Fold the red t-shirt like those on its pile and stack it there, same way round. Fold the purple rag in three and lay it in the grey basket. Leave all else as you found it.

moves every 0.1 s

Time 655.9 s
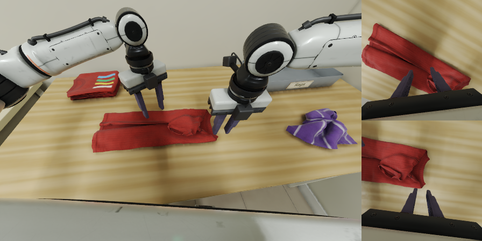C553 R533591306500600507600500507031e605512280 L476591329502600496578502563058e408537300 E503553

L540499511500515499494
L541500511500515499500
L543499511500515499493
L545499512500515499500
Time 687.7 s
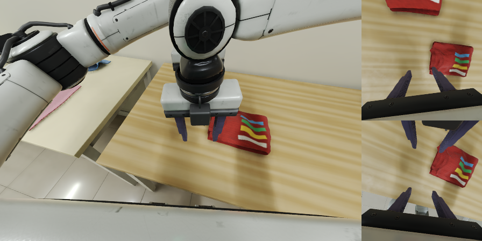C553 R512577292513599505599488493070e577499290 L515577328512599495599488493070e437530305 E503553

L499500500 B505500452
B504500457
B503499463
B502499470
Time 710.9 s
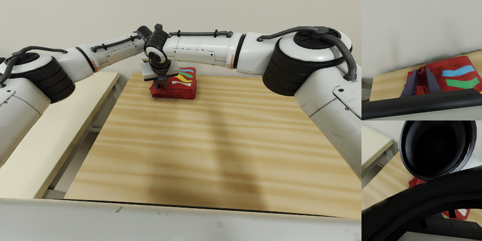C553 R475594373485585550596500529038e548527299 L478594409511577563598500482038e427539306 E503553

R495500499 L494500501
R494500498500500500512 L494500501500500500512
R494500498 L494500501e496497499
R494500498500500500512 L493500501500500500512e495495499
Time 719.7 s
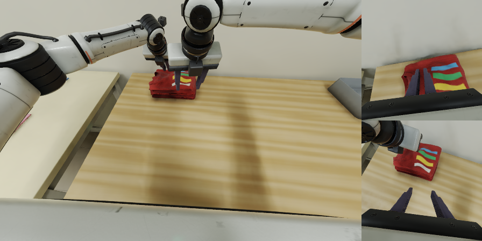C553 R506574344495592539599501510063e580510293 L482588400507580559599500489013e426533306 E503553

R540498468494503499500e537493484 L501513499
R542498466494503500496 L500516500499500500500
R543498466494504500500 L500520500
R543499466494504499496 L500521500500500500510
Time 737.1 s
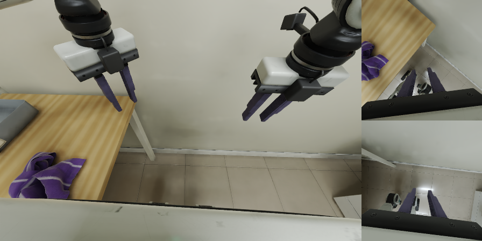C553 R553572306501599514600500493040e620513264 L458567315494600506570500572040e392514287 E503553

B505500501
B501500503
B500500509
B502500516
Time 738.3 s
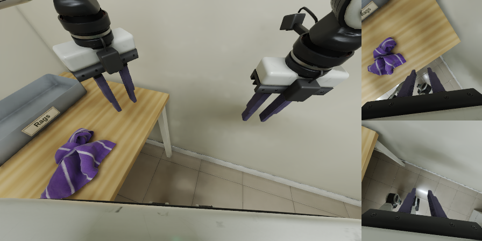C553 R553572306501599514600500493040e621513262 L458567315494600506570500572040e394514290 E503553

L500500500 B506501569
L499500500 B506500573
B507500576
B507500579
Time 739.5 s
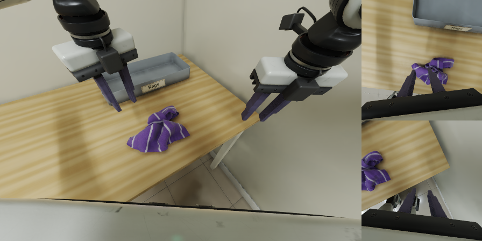C553 R553572306501599514600500493040e621513261 L458567315494600506569500572040e394514290 E503553

B507500573
B506500570
B506501566
B506501561
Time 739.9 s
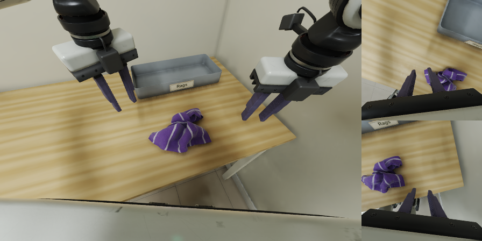C553 R552572306501599514600500493040e621513262 L458567315494600506569500572040e394515290 E503553

B505500556
B504500550
R501500499 B504500544
B504500538
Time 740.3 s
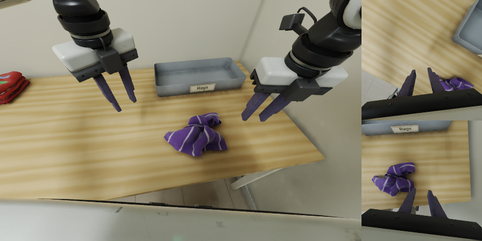C553 R553572306501599514600500493040e620513263 L458567315494600506569500572040e393514289 E503553

L501500500 B503500532
L501500500 B502500525
B501500518
R501500499 L501500500 B501500511
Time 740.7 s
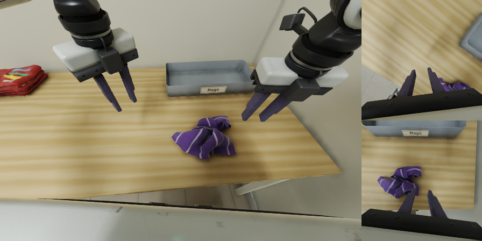C553 R553572306501599514600500493040e620513265 L458567315494600506569500572040e393514288 E503553

hold
hold
L500500500500501500500
hold
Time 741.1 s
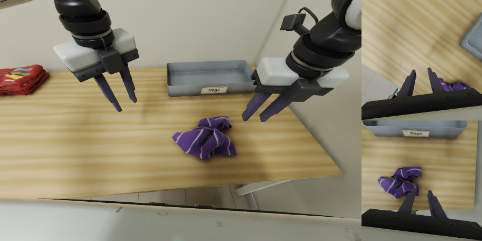C553 R553572306501599514600500493040e620513265 L458567315494600506570500572040e392514288 E503553

hold
R499503498499492500500 L506504499500501500500
R498507497499485499500 L512508498499503500500
R498508497499482499500 L514510498499503500500
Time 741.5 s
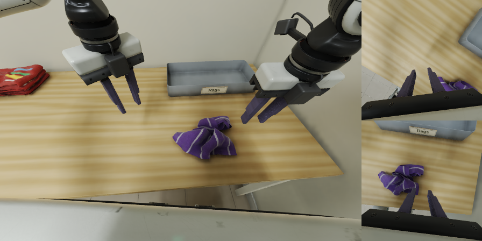C553 R552574305500599513600499508040e620514265 L462569314494600506572500570040e394515290 E503553

R498508496499482499500 L514510498499503499500
R498507496499482499500 L514509498499503499500
R497508496499482498497 L514509498500503499500
R497508496499482498500 L513510498500503499500
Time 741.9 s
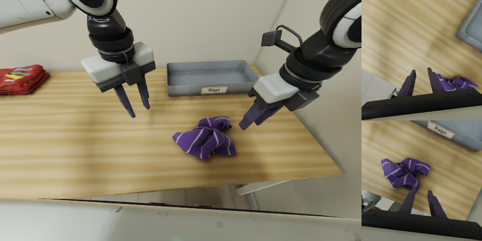C553 R551577303499599511594497535040e621516265 L468573313496600505575500566040e398516293 E503553

R497507496498482499500 L513510498499503499497
R498507497498482499500 L514509498499504499500
R498507497499482499500e500500500 L514509498499504499500
R497508496499482499500 L514509498499503500500
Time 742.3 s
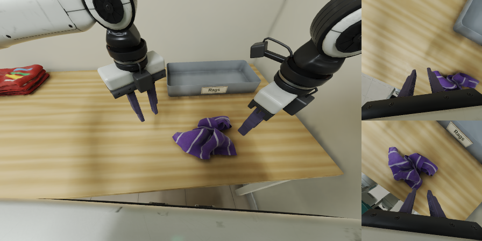C553 R550580302498600509582497557037e620518266 L473577312497600504578500563037e402518296 E503553

R498507496499482499500 L514509498499503500500
R499508496499482499500 L514509498499503499500
R498508496498482499500 L513510498500503499500e507501504
R497507496498482499500 L513510498500503499500
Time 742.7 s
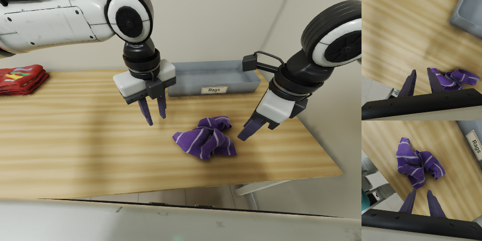C553 R549584300497600505561497580037e620520267 L480582311498600503581500559037e407520298 E503553

R498507496499482499500 L514509498499503499500
R498507496499482499500 L514509498499503499500
R498508496499482499500 L514509498499503499500
R498508496499482499500 L514509498499503499500
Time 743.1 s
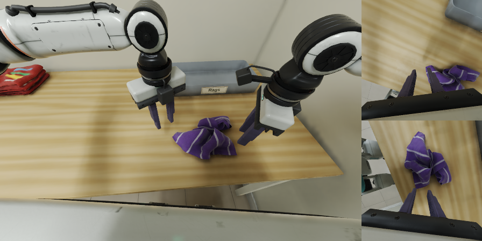C553 R548587298498600503536498593037e620522268 L486586310499600501584501555037e412521301 E503553

R498507496499482499500 L514509498500503499497
R498507496499482499500 L513509498500503499500
R498508496499482499497 L513510497499503500500
R498508497499482499500e496500504 L514510498499503500500
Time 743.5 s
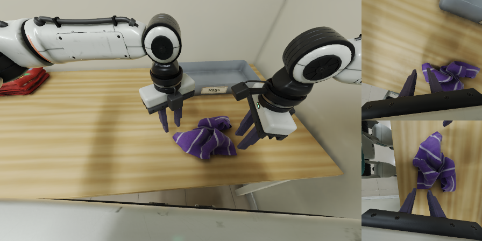C553 R547591296499600501509499600036e619524270 L492590309499600500586501551034e417524303 E503553

R499507497499484499500 L513509498500503499500
R499503498499490499500 L507505499500502499500
hold
L501500500
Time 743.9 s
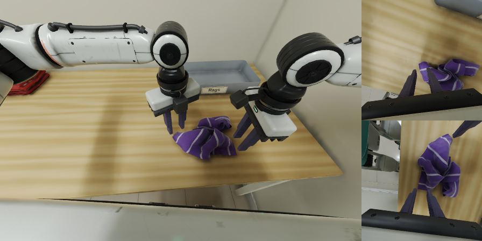C553 R547592296500600500496500600034e618523271 L495592309500600500587500549034e420525304 E503553

hold
hold
hold
R500508501 L501508500
R499516502 L502516501
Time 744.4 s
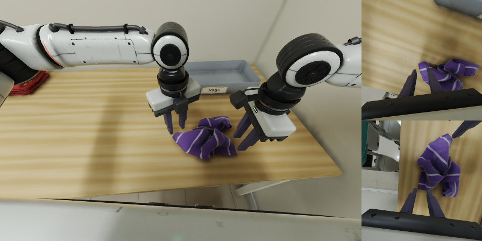C553 R547593296500600500497500600034e618524272 L495593309500600500587500549034e420526304 E503553

R499518502 L503518502
R499517502 L503516502
R499515502 L503516501
R499514502500500500497 L502515501e504504501
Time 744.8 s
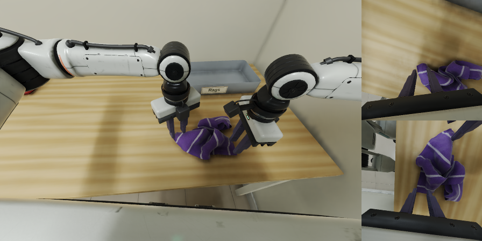C553 R546601297500600500497500600034e617528273 L497601310500600500587500549034e422530305 E503553

R500513501 L501513500
R500512500 L501512500
R500511500 L500511500
R500510500 L500510500
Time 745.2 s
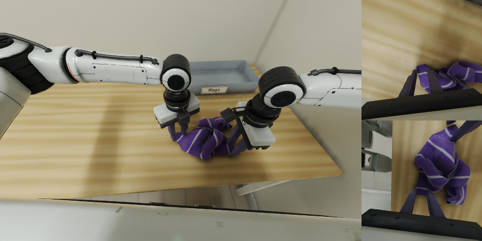C553 R546606297500600500496500600034e617530273 L497606310500600500587500549034e422532305 E503553

R500510500 L500509500
R500508500 L500508500
R500504500 L500505500
L499503500500500500497
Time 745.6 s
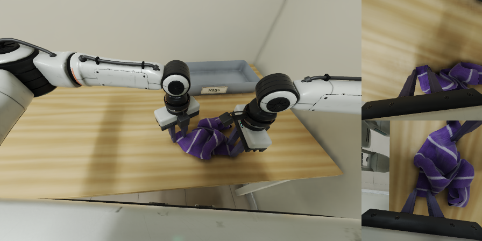C553 R546609297500600500496500600031e617532274 L497609310500600500587500549034e422534305 E503553

R500502500
R500502500500500500494 L500503500499500501490
L500503500499500501490
L499503500
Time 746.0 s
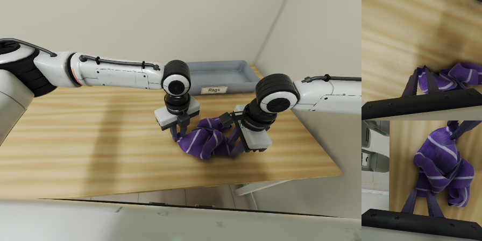C553 R546609297500600500497500600031e617532274 L497609310500600500587500549024e422534305 E503553

hold
R500502500499500500493 L499503500500500500495
hold
R500502500500500500500
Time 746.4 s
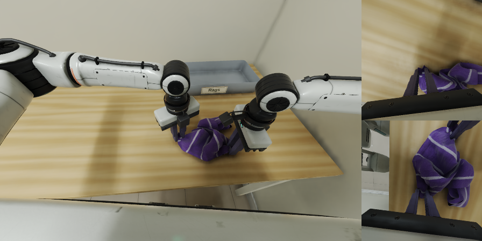C553 R546609297500600500497500600018e617532274 L497609310501600501587499549019e422534305 E503553

R500502500500500500495 L498503499499500501494
hold
hold
R500502499500500500493 L499503500500500501493
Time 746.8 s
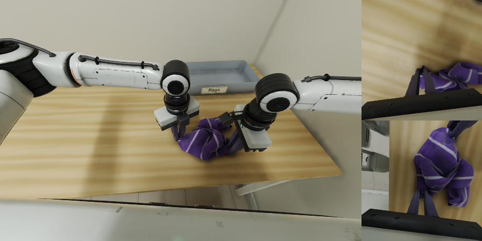C553 R546609297500600500497500600014e617532274 L497609310501600500587499549014e422534305 E503553

R500502499500500500493 L499502500500500501493
R500502499499500500495
hold
hold
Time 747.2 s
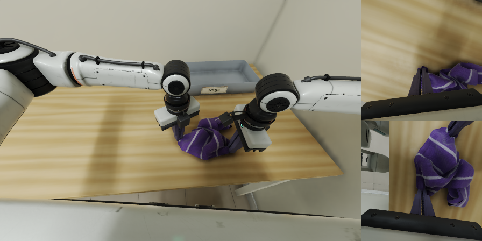C553 R546609297500600500497500600003e617532274 L497609310500600500587500549004e422534305 E503553

hold
hold
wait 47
R500495500 L498496500499498500500
R500488502 L497489500499495500500
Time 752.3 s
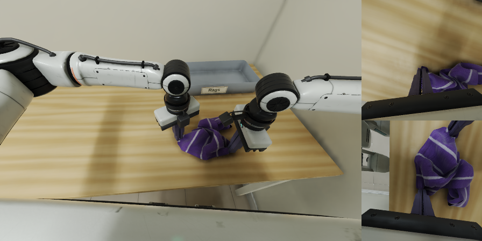C553 R546608297500600500497500600002e617531274 L497608310500600500587500550003e422533305 E503553

R499484504 L497484500500494500495
R499483504e500489500 L497482500500494500500
R499482504 L496482500500494500500
R499482505 L495482500500493500500
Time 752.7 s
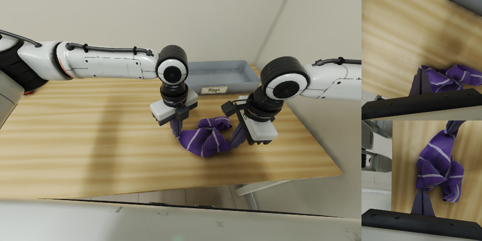C553 R546601299500600500497500600002e616528274 L495601310500600500582500558002e420530304 E503553

R498482506501500500500 L495482501501491500500
R498481507502500500500 L495481502501488500500
R498480508502500500500 L494480503502486500500
R498480509502499500500 L493479504502486500500e493485496
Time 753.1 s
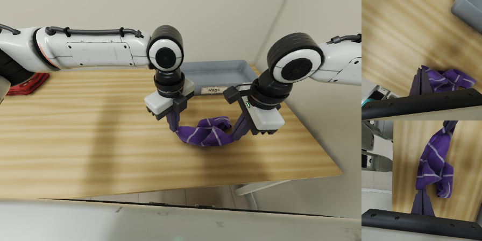C553 R545592302500600502497498600002e615524274 L493592311501600502571498571002e418525303 E503553

R497479510502499500500 L492479504502487500500e491484495
R497479511502500500500 L491479504501487500500
R497479512502500500500 L491478505501486500500
R497478513502500500500 L491478506502486500500
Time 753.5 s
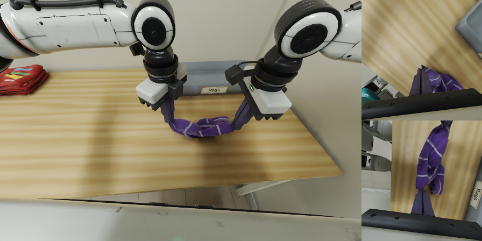C553 R544583307500600505496495600002e614520275 L489583313500600504554496584002e414519301 E503553

R497478513502500500500e493488503 L491478506502486499500
R496478513503499500500e494487502 L490478506502487499500
R497478513e494489502 L490478507502487500500
R497477513502500500500 L492477506502486500500
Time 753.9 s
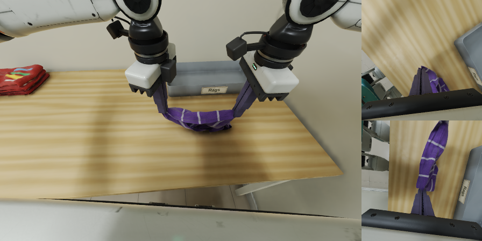C553 R542573312500600508495492600002e611515277 L485573316500600508536492593002e411514299 E503553

R497477512502500501500 L493477506502486500500
R497478512503500500500 L493478506502487500500
R497478512503500500500 L494479506502490499500
R497478511503499500500 L494478506503492499500
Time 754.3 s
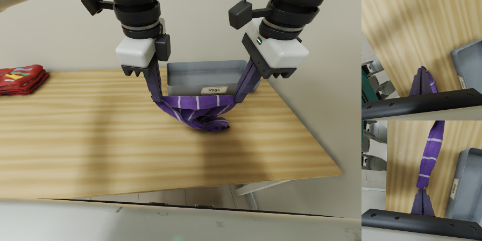C553 R541563318499599511495489599002e608511278 L482563318499599511518489598002e410509296 E503553

R496478511503499500500 L494477506503493500500
R497478511503500500500 L495478506503493499500e499487494
R497478512503500500500 L496478506503493499500e499487494
R497478511503499500500 L495478506502493499500e500489495
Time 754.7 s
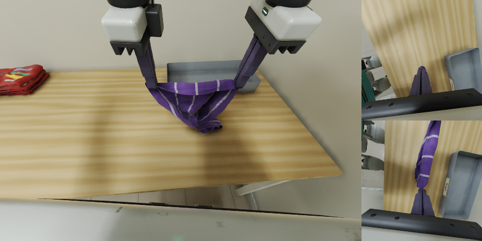C553 R540553323499599515494485599002e604507279 L480553321499599516507485599002e409504294 E503553

R497478511503500500500 L496478507502494499500e501489495
R497478512503500500500 L496478507503494500500e501488494
R497477512504500500500 L496477507503493500500e502484492
R497479510503499500500 L497478506503493499500e501482490
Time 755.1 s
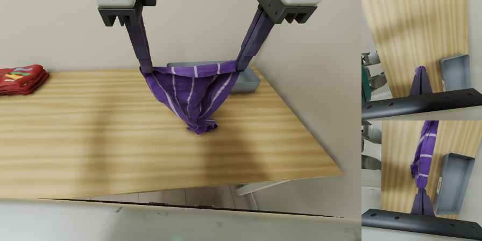C553 R538543328499598519494481598002e600502279 L478543324499598519497481598002e410498291 E503553

R498487506 L498487504e500488492
R499496502501500500500
hold
hold
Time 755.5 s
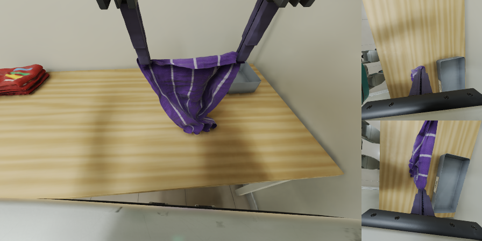C553 R538539329499598521493479598002e599501279 L477539325499598520493480598002e410495289 E503553

hold
hold
hold
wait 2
R500492504503500501500 L499491504504500500500
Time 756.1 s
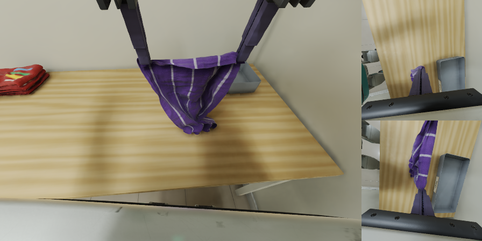C553 R538539329499598521493479598002e599501280 L477539325499598520493479598002e410495289 E503553

R500483508507500501500 L499483507507500501500
R499479508509500501500e500490494 L499480508508500501500
R499480509509500500500e500490494 L499481509508500501500
R499481509508500500500e500492495 L498481509508500500500
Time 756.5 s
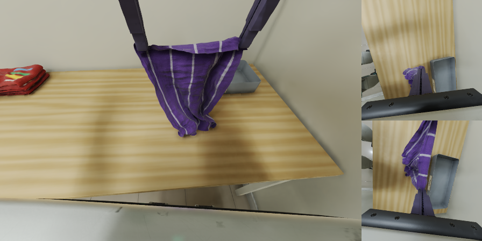C553 R538532333498595532493468595002e599498277 L477532328498595531494469595002e410492287 E503553

R499481509508500501500e500493495 L499480509508499500500
R500480509508500501500 L499480508508499501500
R500480509508500501500 L499480508508500501500
R499480509508500501500 L499480508508500501500
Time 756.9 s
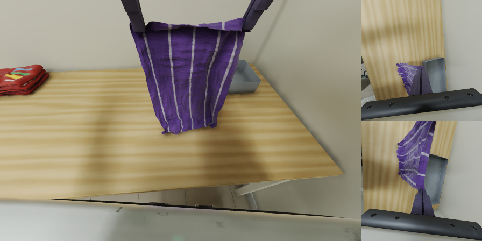C553 R538523337497590542494457590002e599495276 L476523332497591542494457590002e411488285 E503553

R499480508509500500500 L498481509509500501500
R500480508509500500500 L499480508509500500500
R499480508508500501500 L499480508508500500500
R499480509508500501500 L499480509508500501500
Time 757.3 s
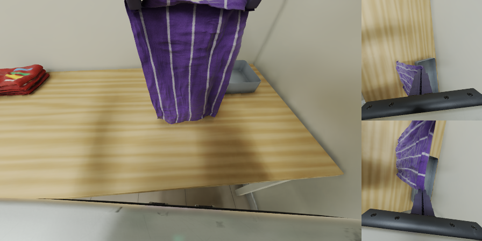C553 R537514340496584553494446584002e599493274 L476514336496584553494446584002e411486283 E503553

R499480509508500500500 L499480509508500501500e501492493
R500480508508500500500 L499480508508500501500e500492492
R499481507508500501500 L498482507508500501500
R500488505505500501500 L499489505505500500500
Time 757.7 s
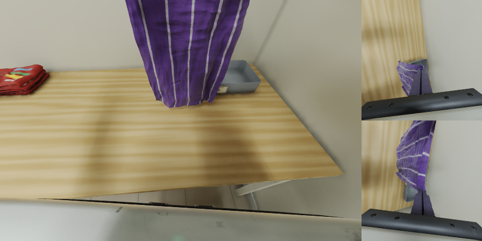C553 R537505344496578563495437577002e598491273 L475505339495577563495437577002e412483280 E503553

hold
hold
hold
hold
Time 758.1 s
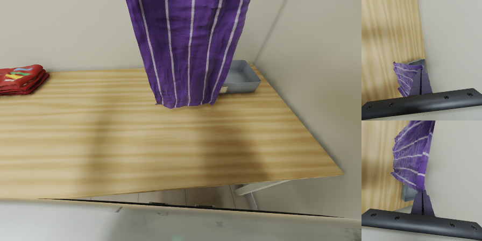C553 R537504344495577564495436577002e598491273 L475504340496577564495436576002e411483280 E503553

hold
hold
hold
hold
